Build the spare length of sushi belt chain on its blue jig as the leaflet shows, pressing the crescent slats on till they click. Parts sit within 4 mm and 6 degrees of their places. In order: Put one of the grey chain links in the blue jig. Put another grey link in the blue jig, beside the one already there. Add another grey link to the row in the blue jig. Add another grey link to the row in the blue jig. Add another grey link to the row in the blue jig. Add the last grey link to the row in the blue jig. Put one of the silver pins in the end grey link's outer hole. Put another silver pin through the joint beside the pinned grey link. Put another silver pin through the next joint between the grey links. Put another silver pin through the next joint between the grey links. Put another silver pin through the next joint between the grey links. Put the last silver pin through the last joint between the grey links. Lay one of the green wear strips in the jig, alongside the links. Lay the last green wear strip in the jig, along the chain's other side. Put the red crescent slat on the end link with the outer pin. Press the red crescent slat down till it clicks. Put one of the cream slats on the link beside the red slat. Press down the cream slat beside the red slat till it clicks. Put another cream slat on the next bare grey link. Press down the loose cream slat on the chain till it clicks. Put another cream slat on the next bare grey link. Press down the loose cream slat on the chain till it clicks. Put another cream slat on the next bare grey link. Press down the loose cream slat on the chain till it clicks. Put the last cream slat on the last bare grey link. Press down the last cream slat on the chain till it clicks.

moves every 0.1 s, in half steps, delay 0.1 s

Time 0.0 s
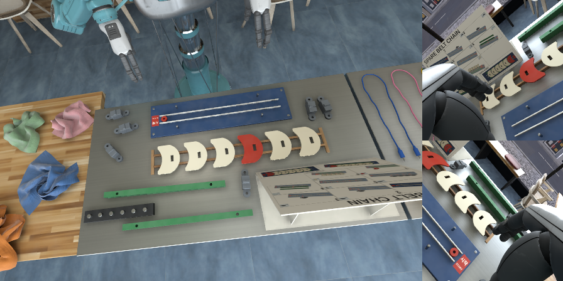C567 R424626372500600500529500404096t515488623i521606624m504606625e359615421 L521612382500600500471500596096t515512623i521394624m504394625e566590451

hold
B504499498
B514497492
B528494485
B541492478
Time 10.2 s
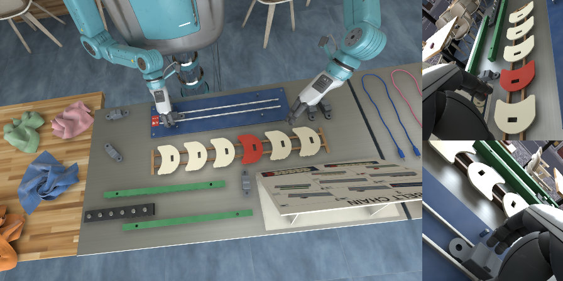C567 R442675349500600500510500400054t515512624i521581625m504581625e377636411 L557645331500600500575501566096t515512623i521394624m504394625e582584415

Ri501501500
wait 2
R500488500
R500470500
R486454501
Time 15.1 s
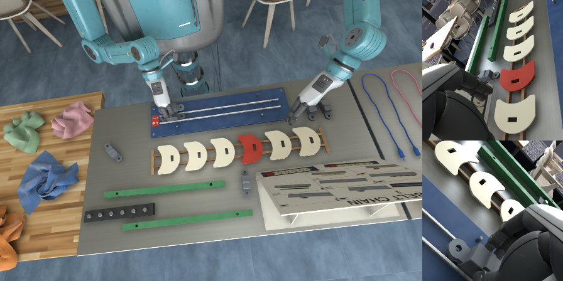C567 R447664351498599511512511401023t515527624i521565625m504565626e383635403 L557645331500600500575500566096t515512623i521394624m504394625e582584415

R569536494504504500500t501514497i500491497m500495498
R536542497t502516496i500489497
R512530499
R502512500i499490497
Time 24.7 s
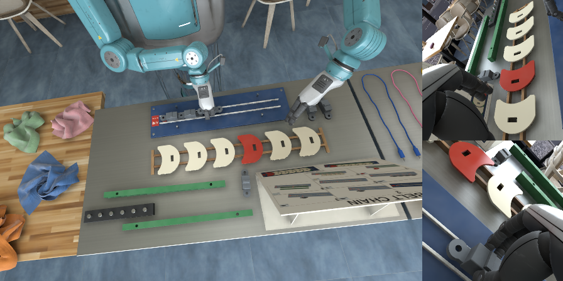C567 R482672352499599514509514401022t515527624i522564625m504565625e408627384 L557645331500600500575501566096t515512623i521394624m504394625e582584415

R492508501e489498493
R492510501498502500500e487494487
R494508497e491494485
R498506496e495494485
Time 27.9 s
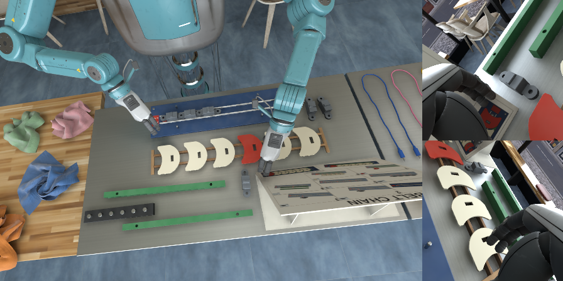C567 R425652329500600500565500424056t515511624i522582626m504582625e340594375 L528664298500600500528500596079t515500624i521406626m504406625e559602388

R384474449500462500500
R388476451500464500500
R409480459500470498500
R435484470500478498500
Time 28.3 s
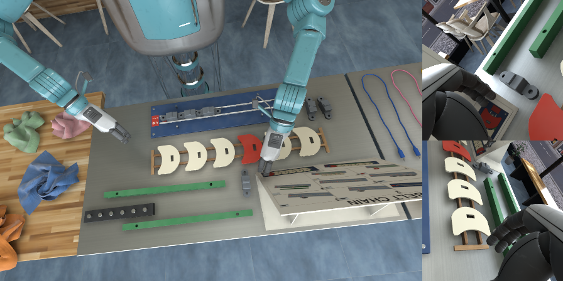C567 R401647318500600500582500443056t515511624i522582626m504582625e331582380 L528664298500600500528500596079t515500624i521406626m504406625e559602388

R465492485500488500500
R488496497
hold
hold
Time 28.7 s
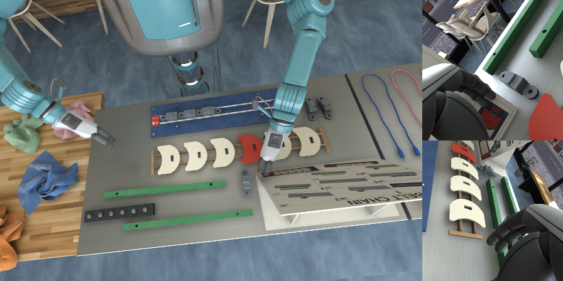C567 R395645315501600500586499450056t515511624i522582626m504582625e330581380 L528664298500600500528500596079t515500624i521406626m504406625e559602388

hold
hold
R500502500
hold
R500502500
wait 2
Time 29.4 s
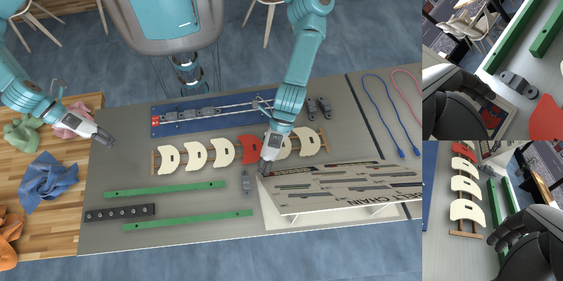C567 R395646315500600500586500450056t515511624i522582626m504582625e330582380 L528664298500600500528500596079t515500624i521406626m504406625e559602388

hold
R500498500
Re498504500 L500498500e506506499
R500498500e494512499 Le510514499
Re494518499 Le514520497
Re492520499 Le514522497
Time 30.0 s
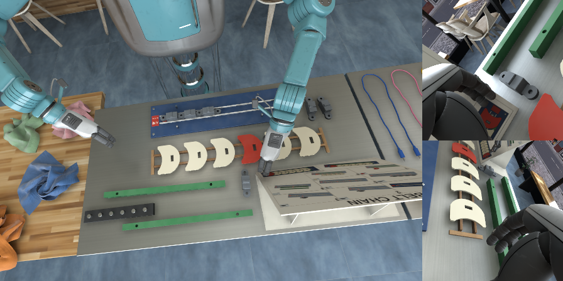C567 R395646315500600500586500450056t515511624i522582626m504582625e330583380 L528664298500600500528500596079t515500624i521406626m504406625e560603388

Re492524499 Le514524497
Re494526499 Le514526497
Re494524499 Le515524495
Re494522497 L500500498e513522495
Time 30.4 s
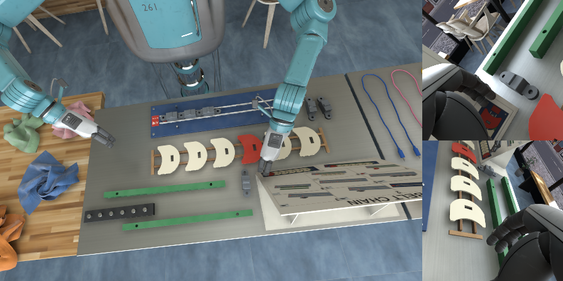C567 R395646315500600500586500450056t515511624i522582626m504582625e328589380 L528664298500600500528500596079t515500624i521406626m504406625e564610387

R502500500e496520498 L500502500e508520497
R500502500e498516498 Le506516497
Re498510500
hold
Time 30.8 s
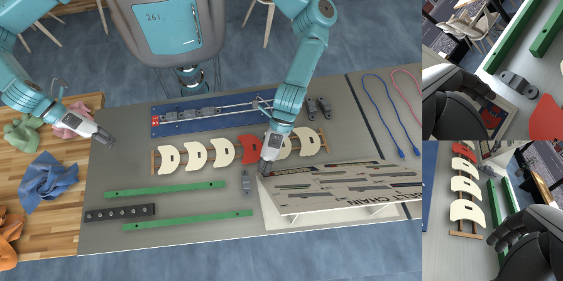C567 R395645315500600500586500450056t515511624i522582626m504582625e327592380 L528664298500600500528500596079t515500624i521406626m504406625e565613387

hold
hold
hold
L474502544500490500500
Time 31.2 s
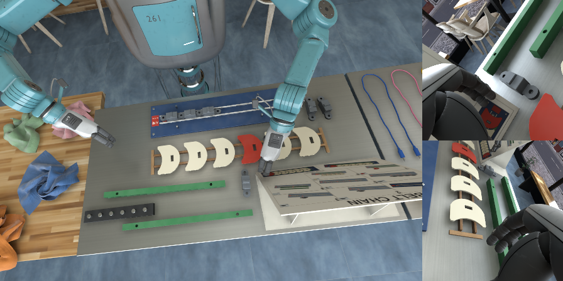C567 R395646315500600500586500450056t515511624i522582626m504582625e327592380 L528664298500600500528500596079t515500624i521406626m504406625e566613387

L447504571500478498500
L433506508500466498500
L434510415500462500500
L448524370502470500500
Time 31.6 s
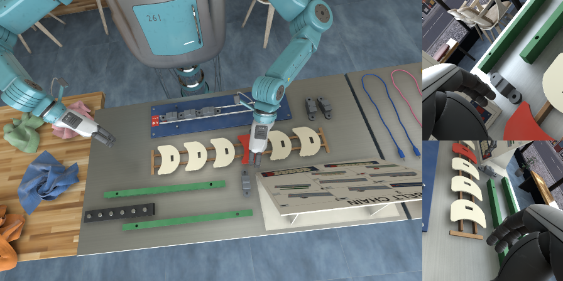C567 R395645316500600500586500450056t515511624i522582626m504582625e327592380 L516665298500600500507500600079t515500624i521406626m504406625e559618383

L472534373500480500500
L490526415498490500500
L497512464
hold
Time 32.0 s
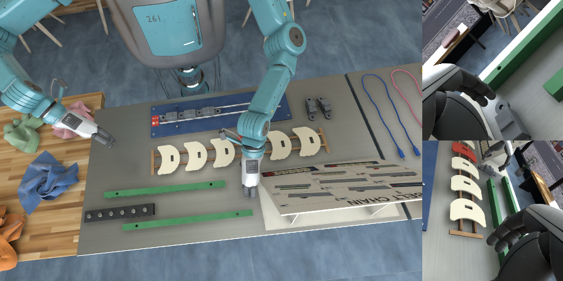C567 R395646315500600500586500450056t515511624i522582626m504582625e327592380 L512670281500600501498499600079t515500624i521406626m504406625e543618371

L500500498
hold
L500504498t500495500i500503500m500504500
L500514498t500489500i500508500m500510500
L500524498t500487500i500511500m500512500
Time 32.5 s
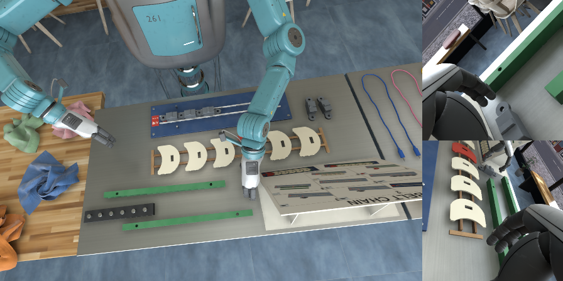C567 R395646315500600500586500450056t515511624i522582626m504582625e327592380 L512671280500600500498500600075t516498624i521408626m504408625e542618371

L500526500t500488500i500511500m500512500
L500520500t500489500i500511500m500512500
L500512500t500499500i500501500m500501500
L500504500t500487498i500508499m500504499
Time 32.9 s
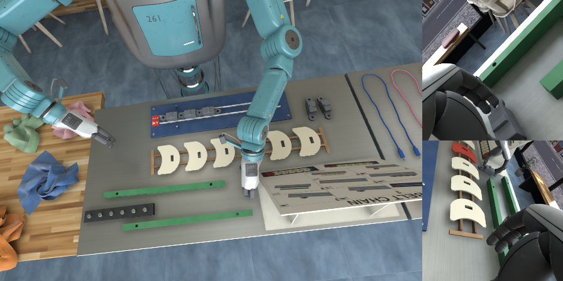C567 R395646315500600500586500450056t515511624i522582626m504582625e327592380 L512676280500600500498500600045t516483624i521422626m504424625e541620371

Lt502472493i499518496m500509497
Lt504459485i499528492m500516495
Lt503464487i499525493m500514496
L500492500t503467489i500524494m500514497
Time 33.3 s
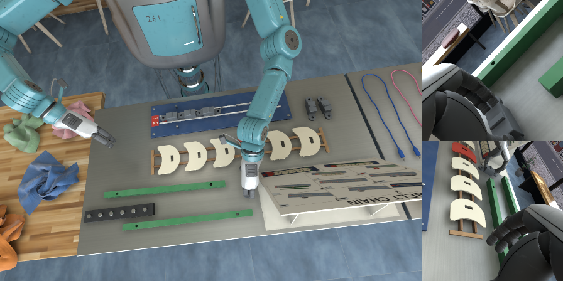C567 R395646315500600500586500450056t515511624i522582626m504582625e327592380 L512676280500600500498500600040t516479624i521424625m504424625e541620371

L500470502500502500500t502471491i500521495m501513497
L497448512500508500500t501476494i500517497m501510498e530480503
L494436538502522500500t501482496i500512498m500508498
L490442567504538500500t500488498i500509499m500506499
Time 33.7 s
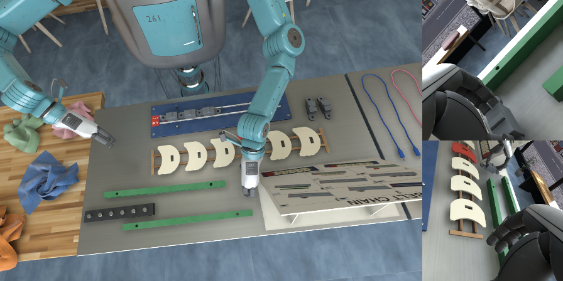C567 R395646315500600500586500450056t515511624i522582626m504582625e327592380 L511669282500600500502500600040t516479624i521425625m504424625e547617372

L485464595506556501500t500491498i500506499m500505499
L481488615508568503500t500493499i500504499m500504499
L480500623510572505500
L480500623510572505500t500488498i500507499m500505499
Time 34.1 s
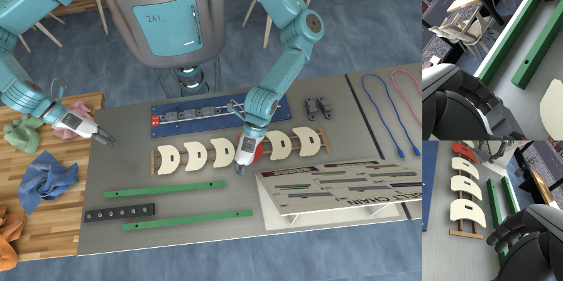C567 R395646315501600500586500450056t515511624i522582626m504582625e327592380 L508662302500600503542497591042t515481624i521425625m504425625e561615383

L478500622509572507500t501483497i500509499m500506499
L478502622509572507500t501481496i500510498
L480502623507574509500t501482496
L480504621507572509500t501484497
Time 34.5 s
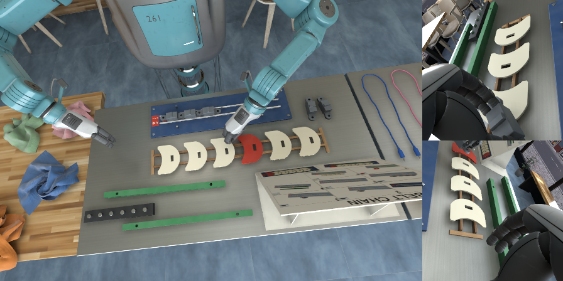C567 R395646315501600500586500450056t515511624i522582626m504582625e327592380 L504662328500600508582495558041t515480624i521425625m504425625e570613393

L481512615509568509500t501485497i499509499
L482524601507560509500e510500519
L488538567505540507500
L494544538504522504500t501486497
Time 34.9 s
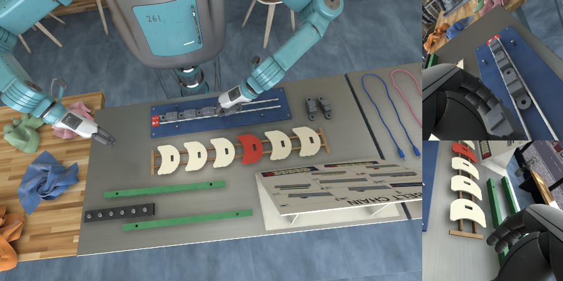C567 R395646315500600500586500450056t515511624i522582626m504582625e327592380 L500666350499599512599499516041t515480624i521425625m504424625e573613398

L496528516i500508499
L500510504502502500500t500487498
hold
hold
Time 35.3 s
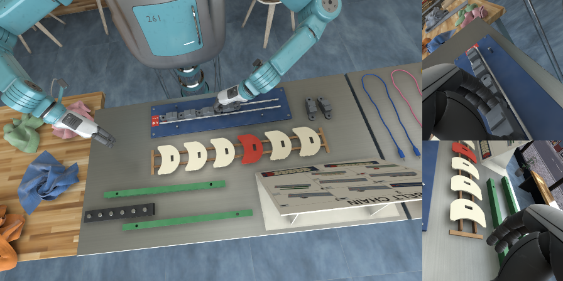C567 R395646315500600500586500450056t515511624i522582626m504582625e327592380 L500671354499599514600500510041t515480624i521425625m504425625e572615398

L498502500500502500500t500487498i500507499m501505499
L496506500498504500500t500488498
L496508500i500506499
L496508500t501489498
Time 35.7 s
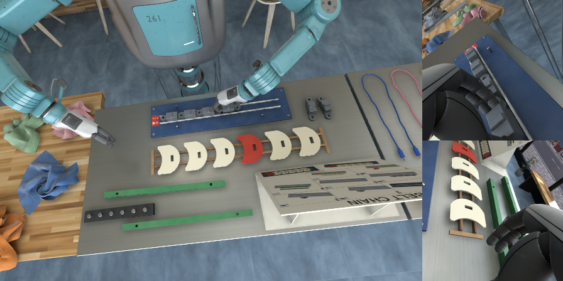C567 R395646315500600500586500450056t515511624i522582626m504582625e327592380 L499671353499599513600500508041t515481624i521425625m504425626e571616398

L496504498m500505499
L498504496
L500504500494500499500
L498506504488500499500
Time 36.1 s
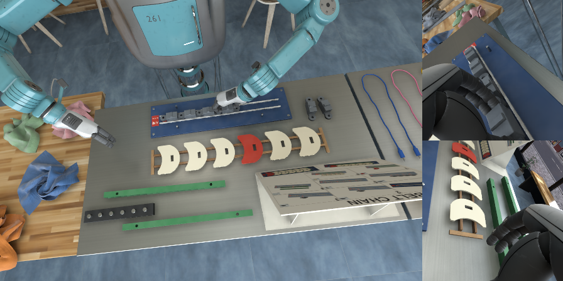C567 R395646315500600500586500450056t515511624i522582626m504582625e327592380 L499673353499599513600500508041t516481624i521425625m504425626e571616398

L497508508482500498500
L499508510480500500500t500488498i500507499
L499504508486500501500
L500502502494500499500
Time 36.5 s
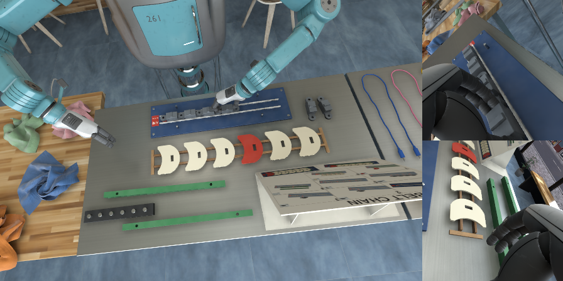C567 R395646315500600500586500450056t515511624i522582626m504582625e327592380 L499674354500600500600500508041t516481624i521425625m504425626e573616402

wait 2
Lt500491498i500505499m500504499
Lt500497500i500502500m500501500
Lt500501500i500499500m500499500
Lt500501500i500499500
Lt500502500i500498500m500498500
Lt500502500i500497500m500497500
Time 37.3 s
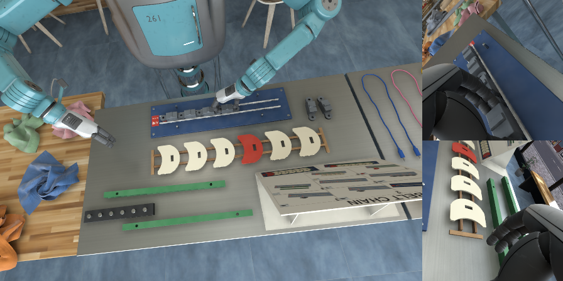C567 R395646315500600500586500450056t515511624i522582626m504582625e327592380 L498674354500600499600500508045t515483624i521423625m504423625e573616402

Lt500506500i500494500m500494500
Li500493500m500493500
L500500500i500494500m500494500
Li500498500m500496500
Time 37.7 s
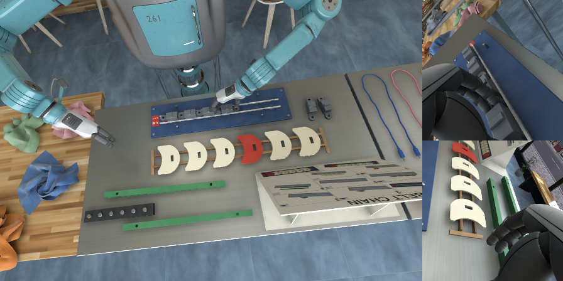C567 R395646315500600500586500450056t515511624i522582626m504582625e327592380 L499674354500600499600500508057t515488624i521416625m504417625e573616402

L500496500i500501500
L500478500i500502500
L506460499m500501500
L536454497m500502500
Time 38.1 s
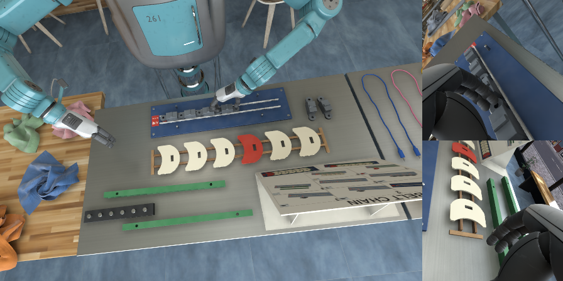C567 R395646315500600500586500450056t515511624i522582626m504582625e327592380 L499670354500600499600500508058t515489624i521417625m504415625e574614402

L571458497502496500500m500503500
L603474498502494500500m500502500
L621492497500494500500
L627500496500494500500
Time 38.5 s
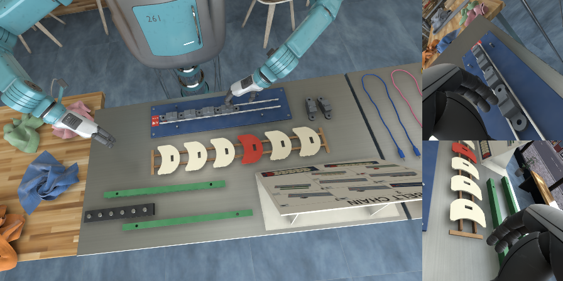C567 R395646315500600500586500450056t515511624i522582626m504582625e327592380 L518664354500600500599500511056t515489624i521417625m504418625e582604411

L629500496500494500500
L631500496500494500500
L631500496500494498500
L629500496500494498500
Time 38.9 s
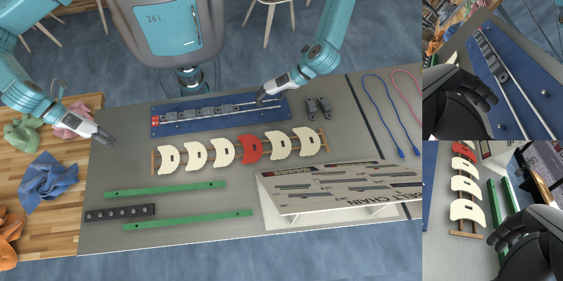C567 R395646315501600500586500450056t515511624i522582626m504582625e327592380 L542664353500600500599501515056t515489624i521417625m504418625e585597418

L629500494500494498500
L629500496502494498500
L629502496502494498500
L627504496500494498500e495514469
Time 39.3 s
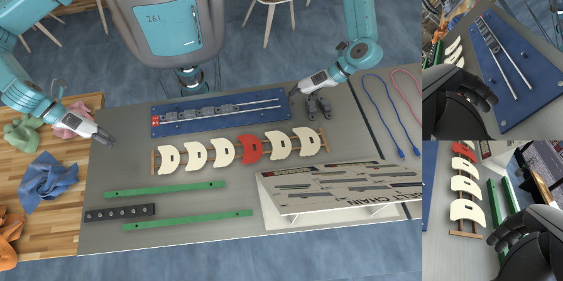C567 R395646315500600500586500450056t515511624i522582626m504582625e327592380 L573664352500600500598500520056t515489624i521417625m504418625e585595419

L619510495e488520459
L589524496500496498500
L555538497
L526530498
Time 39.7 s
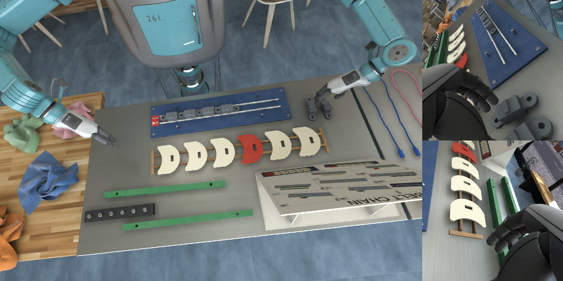C567 R395646315500600500586500450056t515511624i522582626m504582625e327592380 L593668351499600500597501523056t515489624i521417625m504418625e582600410

hold
hold
hold
L500506498t500494500i500505500m500506500
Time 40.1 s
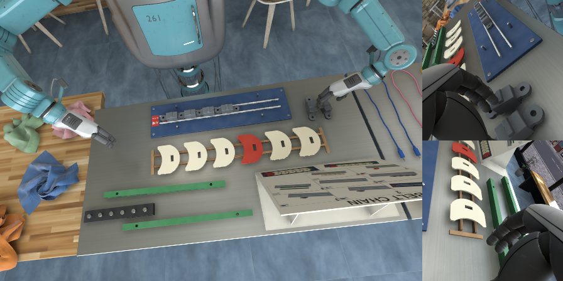C567 R395646315500600500586500450056t515511624i522582626m504582625e327592380 L594670351500600500597500523056t515489624i521417625m504418625e582601409

L500512498t500489500i500511500m500510500
L500516500t500490499i500506499m500503499
L500518500t499500500i500501500m500501500
L500518500t500498500i500503500m500503500
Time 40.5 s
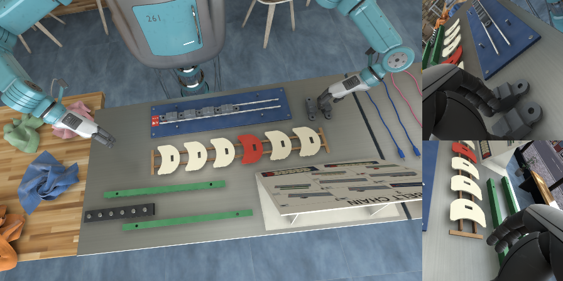C567 R395646315500600500586500450056t515511624i522582626m504582625e327592380 L594672351500600500597500523040t515479624i521426625m504424625e581602408

L500518500t501489498i499509499m500505499
L500516500t500499500i500502500m500501500
L500514500t500495500i500504500m500502500
Lt499504501i500498501m500501501
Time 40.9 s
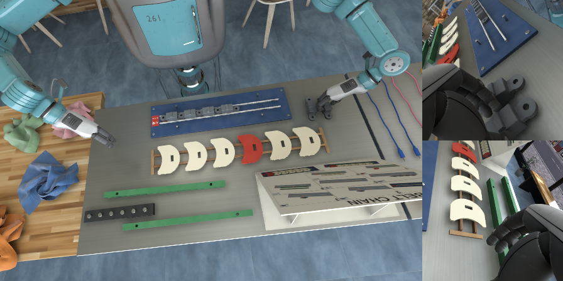C567 R395646315500600500586500450056t515511624i522582626m504582625e327592380 L594676351500600500597500523033t515476624i521430625m504427625e580605406

hold
Li500498500
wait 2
Lt500495500i500505500m500505500
hold
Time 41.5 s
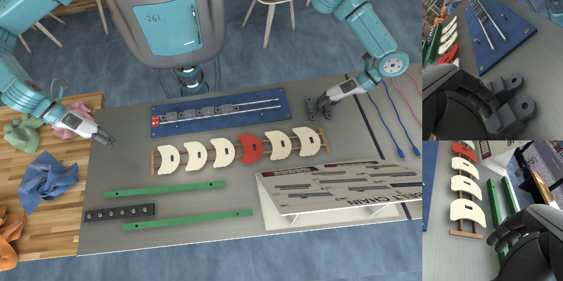C567 R395646315500600500586500450056t515511624i522582626m504582625e327592380 L594676351500600500597500523034t515478624i521429625m504429625e580605406

Lt500495500i500505500m500505500
Lt501500500i500501500m500501500
Lt501488497i500508498m500504498
Lt502476492i499515495m500508497
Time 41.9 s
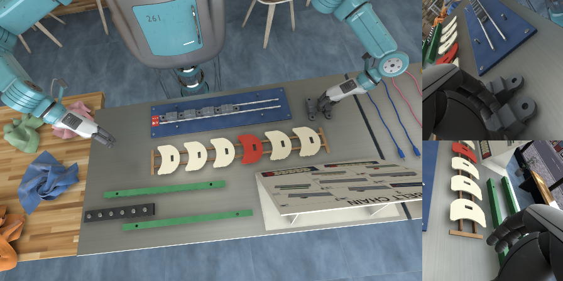C567 R395646315500600500586500450056t515511624i522582626m504582625e327592380 L594676351500600500597500523026t515474624i521433626m504433626e580605406

L498486500t503470489i499519493m500510496
L494462499500498500500t502473490i499517494m500509497
L480444500502486500500i500518494m500510497
L452442501502472500500t502476492i500517495m500509497
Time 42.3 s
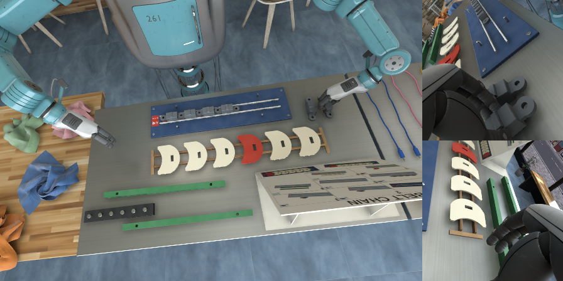C567 R395646315500600500586500450056t515511624i522582626m504582625e327592380 L593673351501600500597499524022t515471624i521435625m504434625e581603408

L421452505504458500500t502479493i500514495m500508497
L397474506506444501500t502482494i499512496m500507497
L385492507506438501500t501486496i499510497m501505498
L391500506504440500500t501487497i499509498
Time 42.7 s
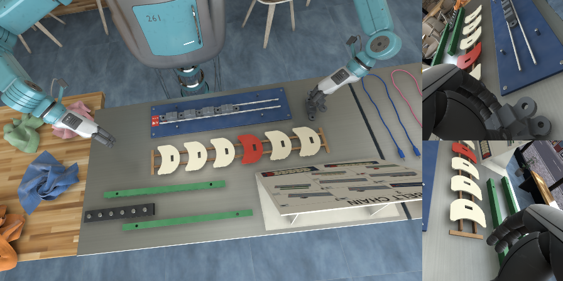C567 R395646315500600500586500450056t515511624i522582626m504582625e327592380 L576664352501600505583496555022t515472624i521435625m504434625e587587426

L401500505504446500500
L409500503504450500500
L417500504502456498500i500508497
L421498503502458498500t501487497i500508498m500504499
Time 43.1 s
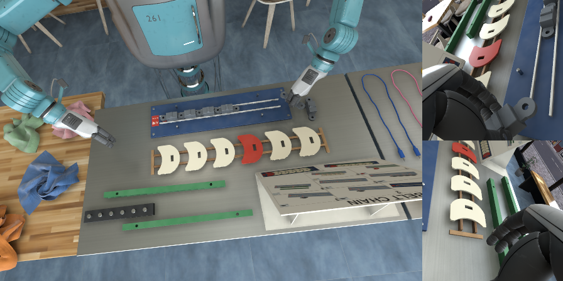C567 R395646315500600500586500450056t515511624i522582626m504582625e327592380 L556664353501600508557493582023t515472624i521435625m505434625e588582429

L423498503504458498500t501488497i500507498
L415500504504454498500
L409502503504450496500
L407500501503448494500e482586452
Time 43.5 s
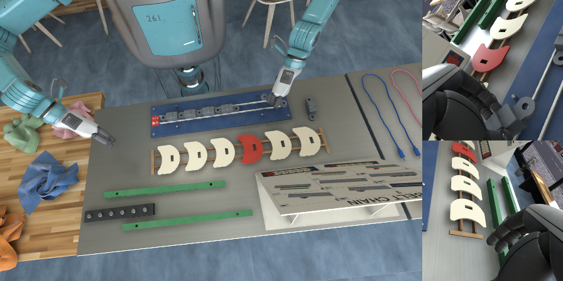C567 R395646315500600500586500450056t515511624i522582626m504582625e327592380 L538664355500599512529489595023t515472624i521435625m505434625e587591426

L420498498503452494500
L436496498502462496500
L466500501502480498500
L490500503
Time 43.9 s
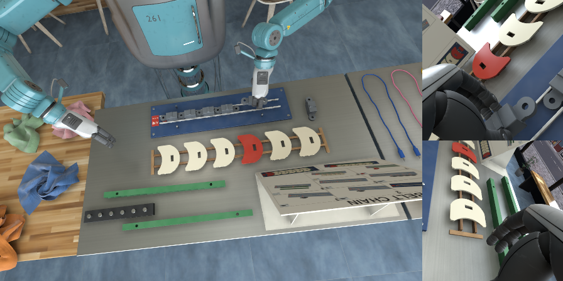C567 R395646315500600500586500450056t515511624i522582626m504582625e327592380 L522663355499599513498487599023t515472624i521435625m505434625e582606416

hold
hold
hold
R500502500 L500502500
Re502492500 Le498494502
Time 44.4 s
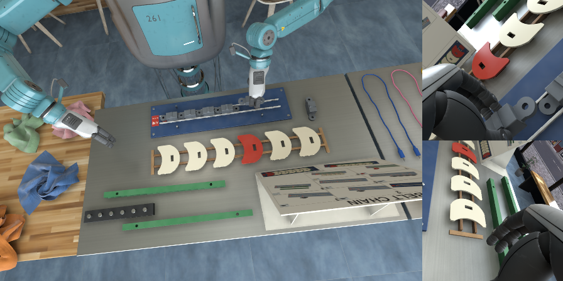C567 R395646315500600500586500450056t515511624i522582626m504582625e327592380 L522663355499599513498487599023t515472624i521435625m505434625e582606416

Re504484500 L500502500e496488504
Re506480501 Le493484505
Re506482501 L500500500e493484505
R500500500e504484500 Le494486503
